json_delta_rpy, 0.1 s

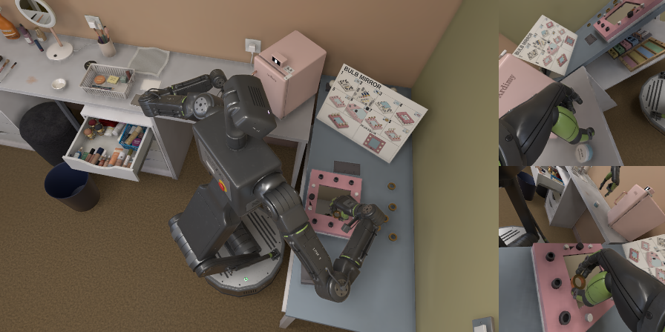R 315 -276 86, -1 3 -100, 0 100 3, 26, tips 16 23 124, 24 64 125, 6 65 125, -10 42 56, -22 42 51. L 253 339 138, 0 0 -100, -78 63 0, 37, tips 15 -12 124, 15 -82 125, 6 -44 74, -9 -41 66, -21 -39 60. Base. Camera -281 -530 1441, 27 41 -87, 84 -55 0

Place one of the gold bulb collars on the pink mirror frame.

{"right": {"position": {"x": 21.1, "y": 10.9, "z": 1.5}, "grip": 0.12}}
